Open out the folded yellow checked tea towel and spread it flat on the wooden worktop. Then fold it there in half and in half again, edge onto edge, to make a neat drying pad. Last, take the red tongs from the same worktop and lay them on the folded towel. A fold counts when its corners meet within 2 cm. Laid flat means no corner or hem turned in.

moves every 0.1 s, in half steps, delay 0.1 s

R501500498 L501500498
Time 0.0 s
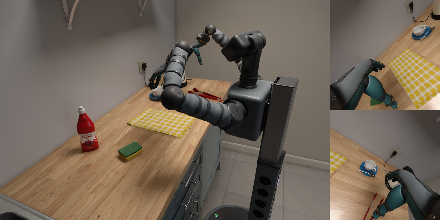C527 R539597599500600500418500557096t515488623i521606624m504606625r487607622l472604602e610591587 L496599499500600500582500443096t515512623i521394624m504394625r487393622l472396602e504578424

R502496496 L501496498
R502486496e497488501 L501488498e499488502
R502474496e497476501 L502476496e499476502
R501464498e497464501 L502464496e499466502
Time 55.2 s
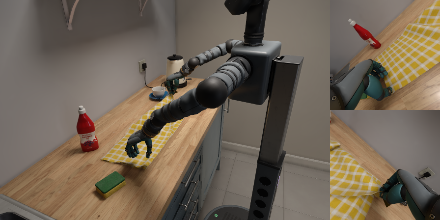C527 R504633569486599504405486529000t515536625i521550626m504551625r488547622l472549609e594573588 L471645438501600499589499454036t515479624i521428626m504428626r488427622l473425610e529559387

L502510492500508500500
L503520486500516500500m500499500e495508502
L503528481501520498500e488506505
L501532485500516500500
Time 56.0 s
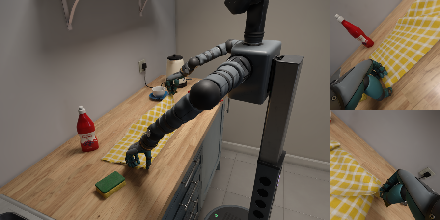C527 R504633569487599503405486529000t515536625i521550626m504551625r488547622l472549609e594572588 L470656434503600498581497441038t515480624i521427626m504427626r488426622l473425610e525561388

hold
L504504500
hold
Lt500497500i500503500m500502500r500503500l500501500
Lt500495500i500505500m500504500r500505500l500503500
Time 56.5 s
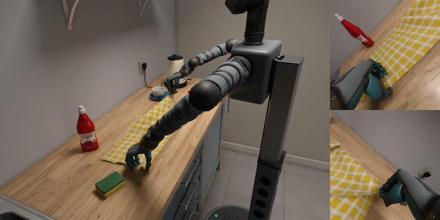C527 R504633569486599503405486529000t515536625i521550626m504551625r488547622l472549609e594572588 L470656434502600499581498441037t515480624i521428625m504428625r488426622l473425610e525562389

Li500505500m500504500r500505500
Lt500496500i500505500m500504500r500505500l500504500
Lt500496500i500505500m500504500r500505500l500504500
Li500505500m500504500r500505500l500504500
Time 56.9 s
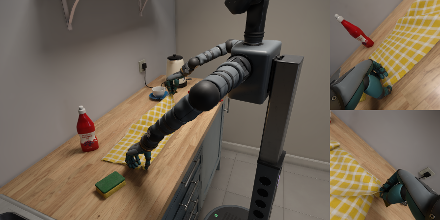C527 R504633569486599503405486529000t515536625i521550626m504551625r488547622l472549609e594572588 L470656434502600499581498441027t515475624i521433625m504433625r488433622l473428610e525562389

Lt500496500i500506500m500504501r500505500l500505500
Lt500496500i500506500m500504501r500505500l500505500
Lt500496500i500506500m500504500r500505500l500505500
Lt500496500i500506500m500505500r500505500l500506500
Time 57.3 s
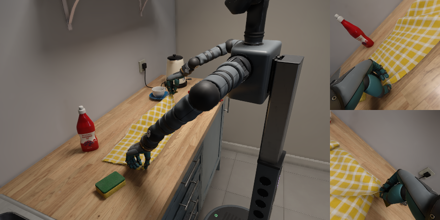C527 R504633569486599503405486529000t515536625i521550626m504551625r488547622l472549609e594572588 L470656434502600499581498441017t515470624i521439626m504438625r488439622l473434610e525562389

Lt500496500i500506500m500505500r500505500l500506500
Lt500496500i500507499m500505500r500506500l500506500
Lt500495500i500507499m500505500r500506500l500506500
Lt499495500i500507499m500505500r500506500l500506500
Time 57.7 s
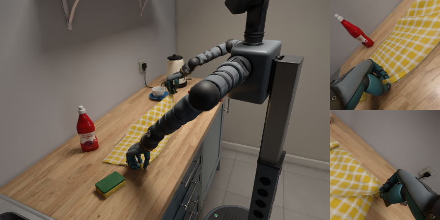C527 R504633569486599503405486529000t515536625i521550626m504551625r488547622l472549609e594572588 L470656434502600499581498441007t516467625i521445626m504444625r488446622l473442610e525562389

Lt499494500i500506499m500505500r500506500l500506499
Lt499498500i500506499m500505500l500506499
Lt500498499m500506500
Li500505498m500506499l500503500
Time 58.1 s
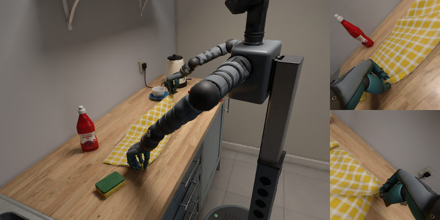C527 R504633569486599503405486529000t515536625i521550626m504551625r488547622l472549609e594572588 L470656434502600499581498441004t515467626i521449626m504448626r488452622l472449609e525562389

Lt500489498i499504499m500501499
Lt501482495i499506498m500501498
Lt501476492i498509496m500503497
L504504497500500500500t501476492i499511496
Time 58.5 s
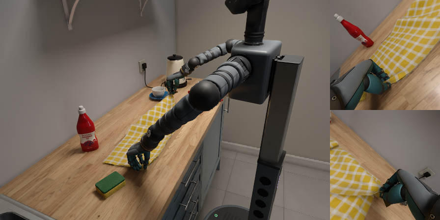C527 R504633569486599503405486529000t515536625i521550626m504551625r488547622l472549609e594572588 L470656434502600499581498441001t515465625i521449626m504449625r488453622l472451609e525562389

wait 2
Lm501505498
Li498512496
Lm500506498
hold
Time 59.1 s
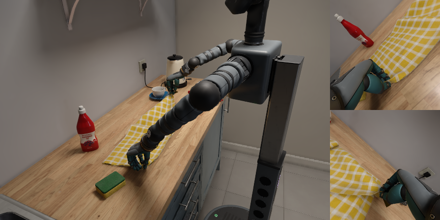C527 R504633569486599503405486529000t515536625i521550626m504551625r488547622l472549609e594572588 L470656434502600499581498441001t516465626i522449626m504449625r488453622l472451609e525562389

hold
hold
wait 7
L500496500
L496488503
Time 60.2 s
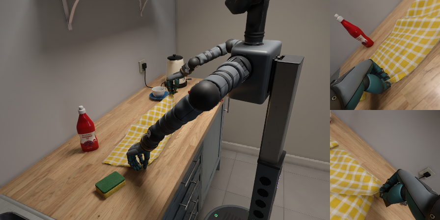C527 R504633569486599503405486529000t515536625i521550626m504551625r488547622l472549609e594572588 L470656434502600499581498441000t516464626i522449626m503450625r488453622l472451609e525562389

L488472505
L484456509
L483450511
L483450511
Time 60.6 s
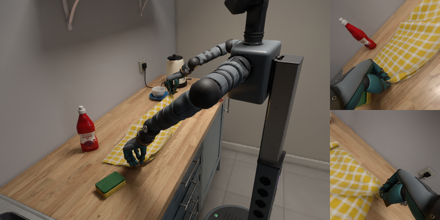C527 R504633569487599504405486529000t515536625i521550626m504551625r488547622l472549609e594572588 L467650435502600499581497441000t516464626i522449626m503449626r488453622l472451609e525560389

L488462509
L494476506
hold
L502496501
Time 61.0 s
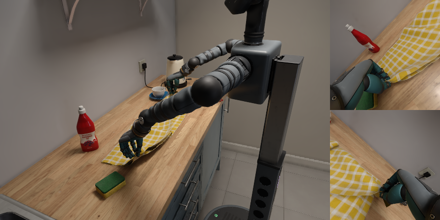C527 R504633569486599504405486529000t515536625i521550626m504551625r488547622l472549609e594572588 L464643437502600499581497441000t516464626i522448626m503449626r488453622l472451609e527558388

hold
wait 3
R502488501501500503500 L506510497
R501476503503502506500 L512524495
R497462505504502509500 L517536493
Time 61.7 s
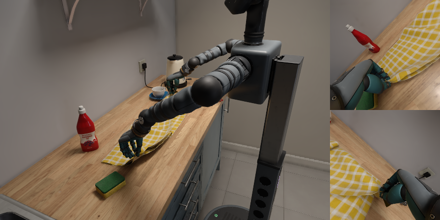C527 R504632569486599504405485529000t515536625i521550626m504551625r488547622l472549609e595572588 L464644437502600499581498441000t516464626i522448626m503449626r488453622l472451609e526558388

R494454506503500511500 L521542491
R495458504503500511500e502484501 L520538493
R498472504502500508500 L516528495
R501486503 L510514499
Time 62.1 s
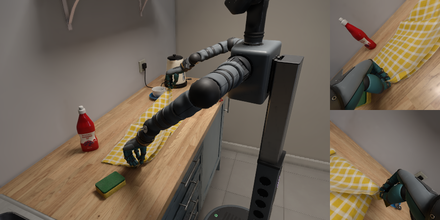C527 R502623570479597507407478529000t515536625i521550626m504551625r488547622l472549609e596569589 L468652435502600499581497441000t516464626i522449626m503449626r488453622l472451609e525560389

R502494501
hold
hold
hold
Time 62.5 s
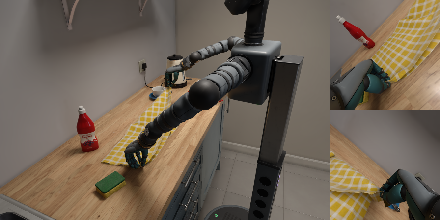C527 R502621570477597507407476529000t515536625i521550626m504551625r488547622l472549609e597569589 L468654435502600499581498441000t516464626i522449626m503449626r488453622l472451609e525561389

Lt501481493i498509496m501503498r500498500l500498501
Lt500495497i499497500m501493500r499489501l498489502
Lt499510499i499484500m501481500r499479500l499478501
Lt499516500i499480501m501484500r500477500l500477499
Lt500518500i500481499m500485499
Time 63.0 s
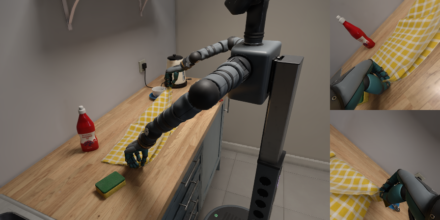C527 R502621570477597507407476529000t515536625i521550626m504551625r488547622l472549609e597569589 L468654435502600499581497441006t515463624i521444626m504442626r487442623l471441611e525561389

Lt500510500i500491499m500492500r501492499l501492499
Lt500503500l501497500
hold
hold
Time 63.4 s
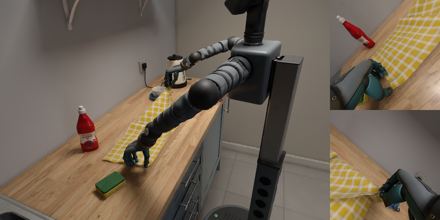C527 R502621570477597507407476529000t515536625i521550626m504551625r488547622l472549609e597569589 L468654435502600499581497441039t515480625i521427625m504427625r488426621l472424609e525561389

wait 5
R502494501501500503500 L504494500
R501484503502500505500 L506486501
R497474505502500505500 L506478506
R494464506502498508500 L509472509499498502500
